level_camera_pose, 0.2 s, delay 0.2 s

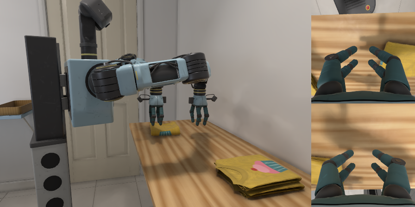R 214 253 949, 0 100 0, 19 0 -98, 41, tips 18 -29 131, 19 28 131, -19 28 131, -19 -28 131. L 1 249 929, -1 100 0, -18 0 98, 26, tips 18 21 131, 19 -21 131, -19 -21 131, -19 21 131. Base. Camera 1140, 0 17 99, 100 0 0
R554563487500600500519500402041t500500500i500500500m500500500r500500500 L500562482499600500482500598026t500500500i500500500m500500500r500500500 B500500500

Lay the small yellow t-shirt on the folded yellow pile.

R548565491499600509516509402039t500501500i500499500m500499500r500501500 L500564487499600509485491598028t500501500i500499500r500501500
